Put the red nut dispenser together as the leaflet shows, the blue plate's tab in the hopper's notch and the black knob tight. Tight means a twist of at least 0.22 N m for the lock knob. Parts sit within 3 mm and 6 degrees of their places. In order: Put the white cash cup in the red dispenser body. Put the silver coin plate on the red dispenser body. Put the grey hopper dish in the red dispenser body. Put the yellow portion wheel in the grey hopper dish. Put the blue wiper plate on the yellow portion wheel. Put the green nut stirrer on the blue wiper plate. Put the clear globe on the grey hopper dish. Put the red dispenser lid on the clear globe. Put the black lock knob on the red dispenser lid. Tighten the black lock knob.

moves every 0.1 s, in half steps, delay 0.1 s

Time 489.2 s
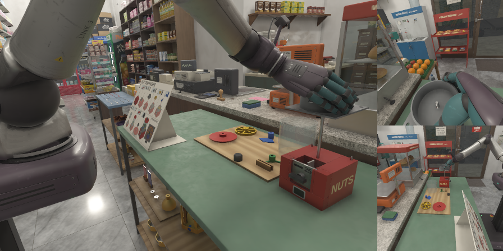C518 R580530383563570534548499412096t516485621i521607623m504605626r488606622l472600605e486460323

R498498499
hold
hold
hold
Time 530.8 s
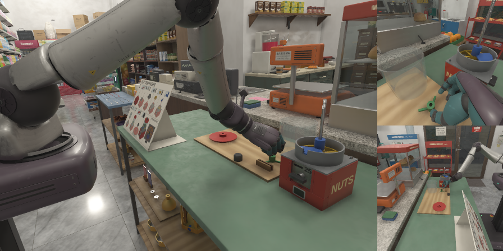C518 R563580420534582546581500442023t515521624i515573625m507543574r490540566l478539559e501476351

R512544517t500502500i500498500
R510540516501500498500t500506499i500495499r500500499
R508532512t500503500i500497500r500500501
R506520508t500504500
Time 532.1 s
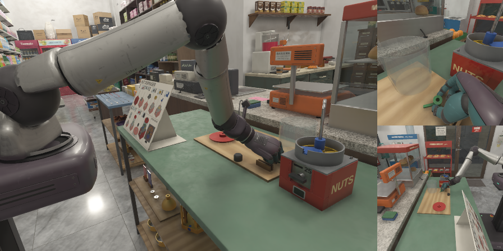C518 R566589424534582547581500442008t515530624i515564626m507543574r490540567l478539559e505485356

R500486500t502521493i503480493
R498472499m500500497r500500497
R498454499m500500497r500500497l501501497
R498442499m500500497r500500497
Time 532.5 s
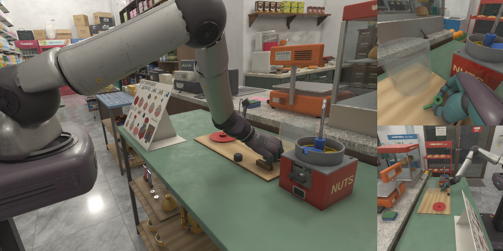C518 R566588424534582547581500442006t515532624i515562625m507544571r490540564l479539557e504484356

R498440499m500500497r500500497e485460487
R498448499m500500497r500500497l500500498e487468487
R500464497
Rt503520493m500500497r500501497l500500498
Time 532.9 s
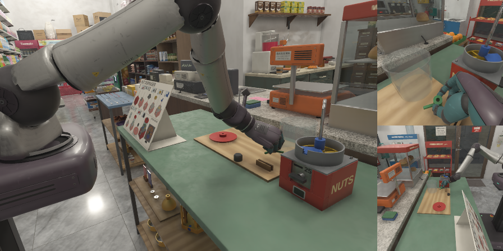C518 R566579424534582547581500442006t515532624i515562625m507544567r491540560l479540554e502478354

hold
hold
Rm500501498r499501499l500501499
hold
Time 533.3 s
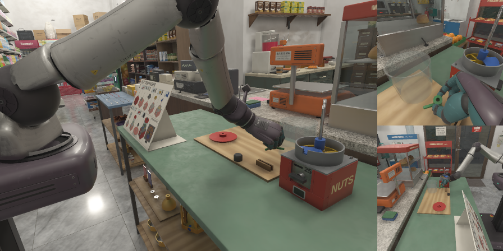C518 R566577424534582547581500442006t515532624i515562625m507544564r490541557l479540552e501476354

R497490495500504500500
R494474485500514500500r500501499l500501499
R490450474500526500500
R487428463500538500500
R486414454497544500500
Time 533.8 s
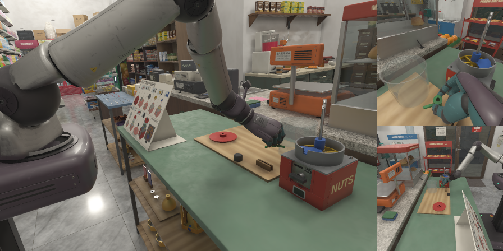C518 R565572421537582544576500435006t515532624i515562625m507545563r490542556l478542551e500474354

R485408452497548500500
R487406450497550500500
R487404450499552502500e470456501
R487404450499552502500e472460500
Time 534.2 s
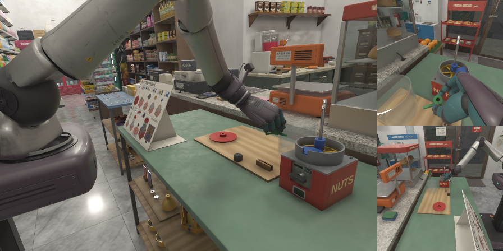C518 R564558413548582532556499417006t515533624i515562625m507545563r490542556l478542551e495465354

R485404449499552502500e473464501
R487404450500552500500e473466504
R487404450500552500500e475470505
R487402450499552502500
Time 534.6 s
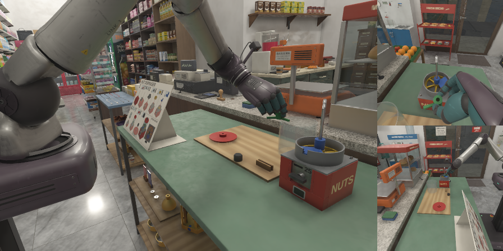C518 R562542405554582517530499405006t515533624i515562625m507545563r490542556l478542551e490458354

R488404449497552500500
R503408446497550500500
R531418440498546499500
R567440438500536500500
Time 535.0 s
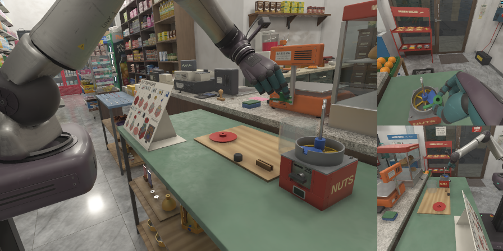C518 R561527396557582500502498400006t515533624i515562625m507545563r490542556l478542551e486454355

R598470438500524500500
R600496448
R583514462
R553516477
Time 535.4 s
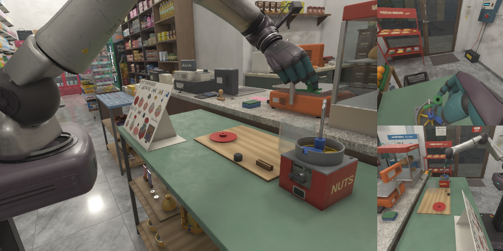C518 R576522387555583492489499401006t515533624i515562625m507545563r490542556l478542551e490458356

hold
hold
hold
hold
R498500499
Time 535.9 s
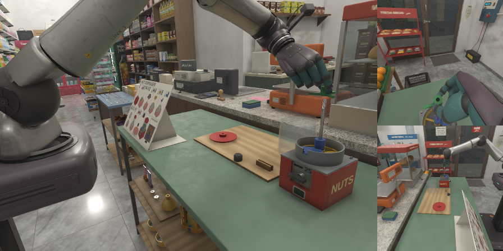C518 R581524385556583492489498401006t515533624i515562625m507545563r490542556l478542551e492461356

R500504497
R500508497503500500500
R498512496
R497512497
R497514497501500498500
